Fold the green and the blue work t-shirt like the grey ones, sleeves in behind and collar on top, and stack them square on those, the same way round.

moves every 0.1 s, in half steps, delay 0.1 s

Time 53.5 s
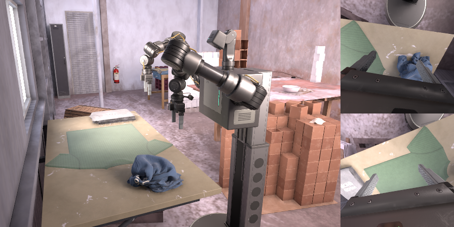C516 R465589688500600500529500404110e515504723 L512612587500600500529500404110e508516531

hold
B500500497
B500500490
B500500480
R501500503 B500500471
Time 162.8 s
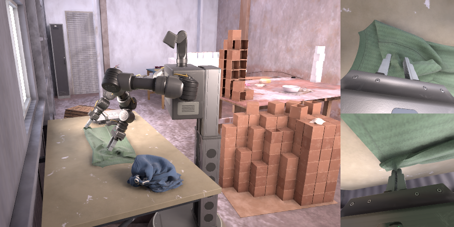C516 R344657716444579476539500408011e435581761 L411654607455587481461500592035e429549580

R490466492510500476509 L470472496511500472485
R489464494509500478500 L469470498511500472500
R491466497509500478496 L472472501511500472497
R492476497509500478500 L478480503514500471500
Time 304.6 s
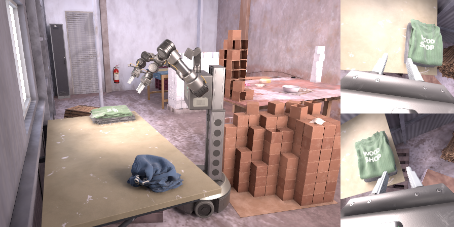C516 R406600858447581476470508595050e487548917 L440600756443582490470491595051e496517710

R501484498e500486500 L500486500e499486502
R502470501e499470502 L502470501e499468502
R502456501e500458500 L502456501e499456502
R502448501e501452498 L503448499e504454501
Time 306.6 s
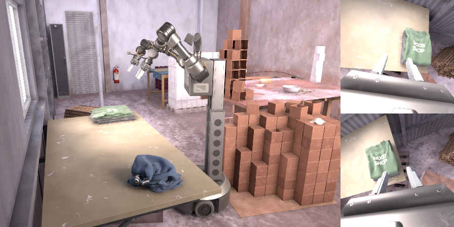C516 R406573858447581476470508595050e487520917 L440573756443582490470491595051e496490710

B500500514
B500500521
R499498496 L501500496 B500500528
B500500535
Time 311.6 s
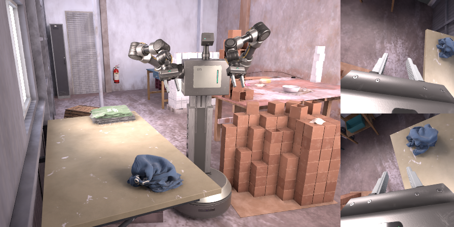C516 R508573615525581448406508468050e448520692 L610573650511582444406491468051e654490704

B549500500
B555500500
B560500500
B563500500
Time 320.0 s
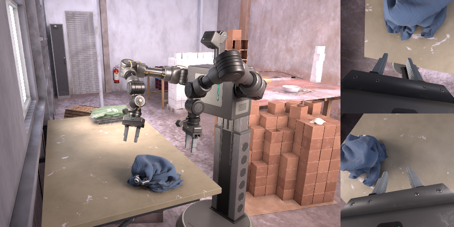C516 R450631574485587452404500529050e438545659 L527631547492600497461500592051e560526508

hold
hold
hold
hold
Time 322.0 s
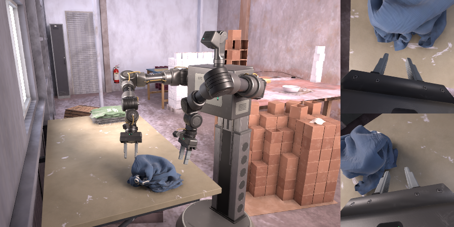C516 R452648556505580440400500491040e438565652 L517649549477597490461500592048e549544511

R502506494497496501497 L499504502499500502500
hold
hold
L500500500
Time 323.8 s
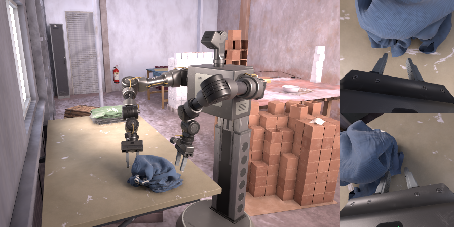C516 R456656548508579439401500488037e442571645 L513656548476597490461500592051e548551511

R509512490 L494514500
R509512490 L494514500
R509512490 L494514498e501522496
R509512490 L494514498e504528493
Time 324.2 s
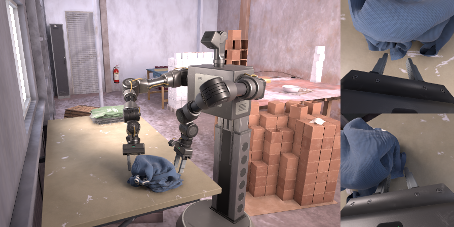C516 R458659546508579439401500488037e443573642 L511660548476597490461500592051e547554511

R509512492 L492514497e507530492
R515510494 L496512499e503518497
R520504498 L500510500e498510499
R523502501 L500508500
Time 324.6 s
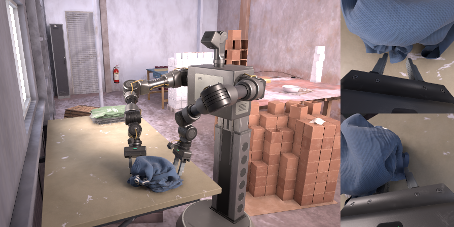C516 R461661544508579439401500488037e444575640 L510663548476597490461500592051e548558510

R523502501 L500506500
R523504501 L502506501
R522502503 L500506500
R522500503 L500504500
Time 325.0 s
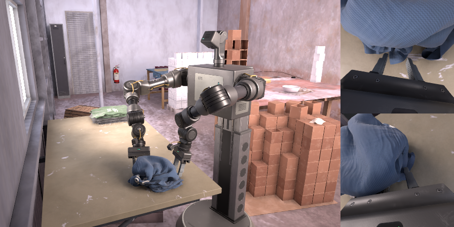C516 R466662545507579439401500488037e445576640 L510664548476597490461500592051e548560510

R520500502 L500502500
hold
L500502500
R500500500
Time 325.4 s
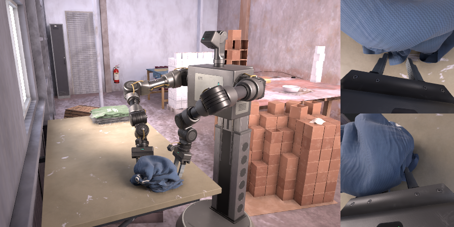C516 R469662545508579439401500488037e445576639 L510665547476597490461500592051e548560510

hold
L500498500500500500497
hold
R502500501
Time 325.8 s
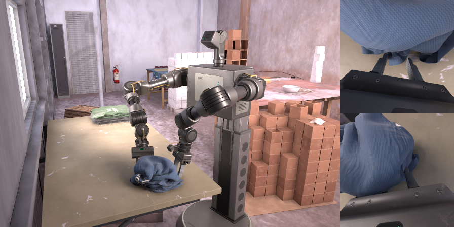C516 R469662545508579439401500488037e445576639 L510665547476597490461500592048e548560510

hold
R501500503
hold
hold
L502500501500500500503
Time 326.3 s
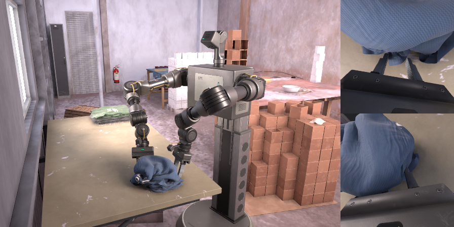C516 R469662546508579439401500488037e445576640 L510665547476597490461500592048e548560510

hold
hold
hold
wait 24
R497484501
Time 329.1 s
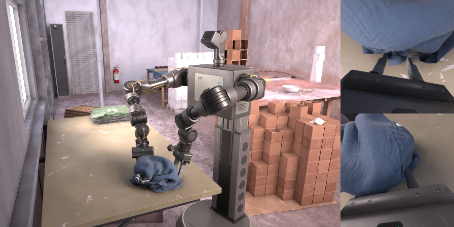C516 R469662546508579439401500488037e445576640 L510665548476597490461500592051e548560510

R496470505502500501500e496472499
R507472504e496472501 L499500502
R520484502e499484497
R526500504 L500502500
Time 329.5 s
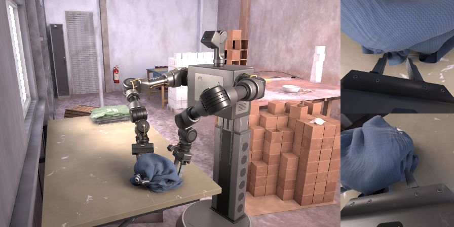C516 R471657547507579439401500488037e444571640 L510665548476597490461500592051e548561510

R522510503
R516518501 L500502500
R506522500 L500502500500500500497
R502522501
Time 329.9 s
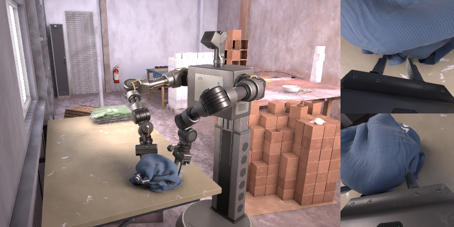C516 R474660547507579439401500488037e445574639 L510665548476597490461500592051e548561510

R502518501
R500510500
hold
hold
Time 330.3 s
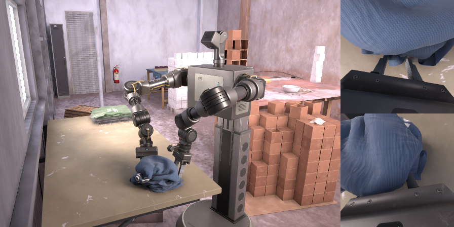C516 R474663547507579439401500488037e446576639 L510665548476597490461500592048e548561510

hold
L500500500500500500503
R502502501
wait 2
R500502500 L500500500500500500497
hold
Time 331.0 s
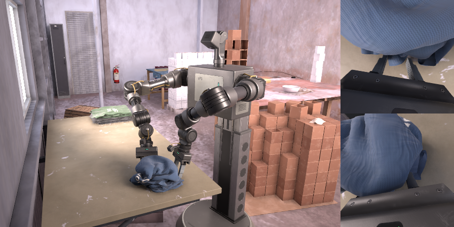C516 R474663547507579439401500488037e446576639 L510665548476597490461500592051e548561510

hold
hold
R500504500 L500502500
L500504500
R502504501 L500506500
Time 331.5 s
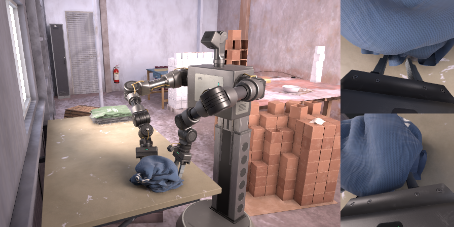C516 R474663547507579439401500488037e446576639 L510666548476597490461500592048e548561510

R502504501 L500506500500500500503
R500506500
hold
R500506500
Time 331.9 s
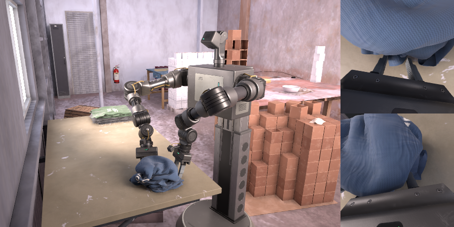C516 R474663547507579439401500488037e446576639 L510666547476597490461500592050e548561510

R500506500500500500497 L499506502500500500493
hold
hold
hold
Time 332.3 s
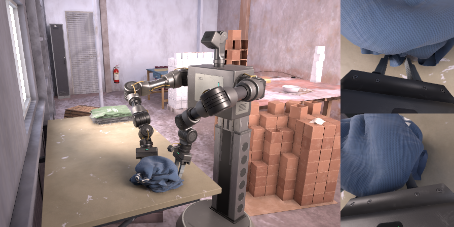C516 R474663547508579439401501488034e446577639 L510666548476596490461500592044e548561510

hold
R500506500
hold
L498504499
hold
L498506499
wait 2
R498508499502500501495 L498506499500500500495
hold
R500506500
hold
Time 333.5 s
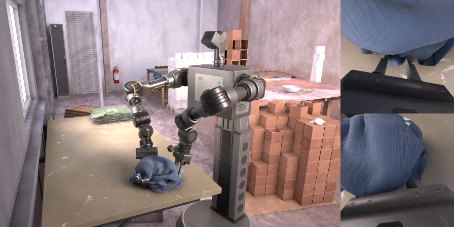C516 R474664547508579439401501488029e446577639 L510666548476597490461500592039e548561510

hold
hold
R499506497501500503496 L498504499500500500494
hold
R498506499500500500496 L499506497500500500495
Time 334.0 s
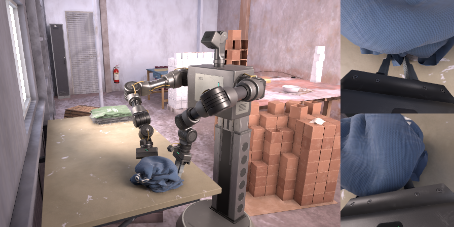C516 R474664547507579439401500488025e446577638 L510666548476597490461500592033e548561510

hold
hold
hold
R498508499501500503495 L499506497500500500494
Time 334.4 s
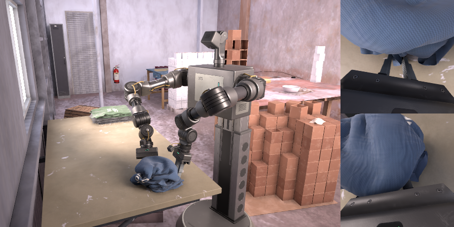C516 R474664547508579439401501488021e446577639 L510666548476597490461500592028e548561510

hold
R499506497
hold
R496506499502500501496 L499506497500500500494
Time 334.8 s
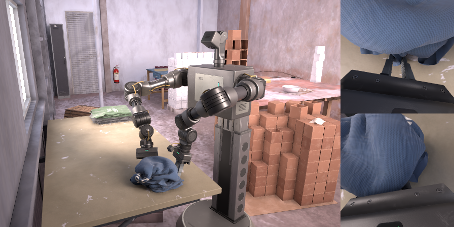C516 R474664547507579439401500488017e446577638 L510666548476597490461500592022e548561510

hold
R499506497500500500496 L497506497500500500494
hold
R499506497502500501497 L496506499500500500496
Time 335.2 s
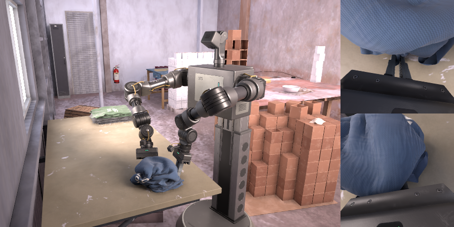C516 R474664547508579439401501488008e446577639 L510666548476597490461500592011e548561510

hold
R499506497500500500503
hold
R498506499500500500495
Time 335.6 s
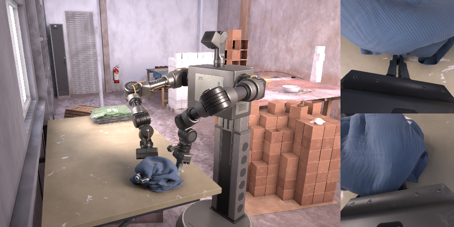C516 R474664547508579439401501488004e446577638 L510666548476597490462500592006e548561510

hold
R499506497
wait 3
R499508497
hold
hold
